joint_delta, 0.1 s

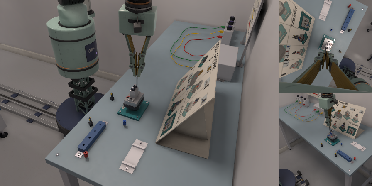R joints 32 32 109 0 39 -137, 634 -379 184, 0 1 -100, -97 -25 0, 3. Torso joints 159. Camera 928 -1038 629, -31 73 -61, 91 41 2

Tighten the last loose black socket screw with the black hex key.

R500500501500498500497
